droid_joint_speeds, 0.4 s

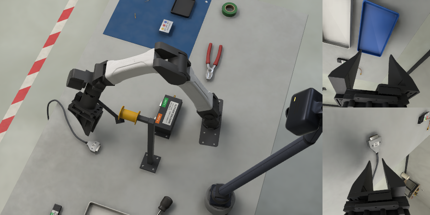R joints 5 28 93 36 62 30, 478 -162 47, 28 50 -82, 24 79 57, 30. L joints 1 23 78 78 89 -4, 396 296 111, 1 -2 -100, 8 100 -1, 75. Camera 146 638 1742, 5 -48 -87, -99 -16 3

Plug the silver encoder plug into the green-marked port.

[0.01, 0.00, 0.06, -0.11, -0.03, 0.07, 0.59, 0.00, 0.00, 0.00, 0.00, 0.00, 0.00, 0.00]
